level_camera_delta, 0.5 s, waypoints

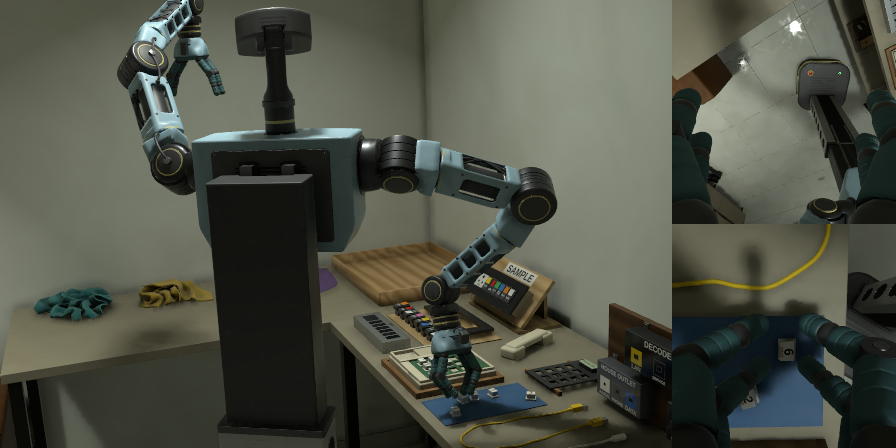R 224 771 1679, 10 93 -36, -95 -1 -30, 20, tips 19 -18 131, 19 18 131, -19 18 131, -19 -18 131. L -370 126 2153, 0 100 0, 98 0 -22, 112, tips 19 66 131, 19 -66 131, -19 -66 131, -19 66 131. Base. Camera 836, -1 22 97, 100 6 0

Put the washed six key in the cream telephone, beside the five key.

R500511494500500500499i500500500m500500500r500500500 L500500501 B500500500
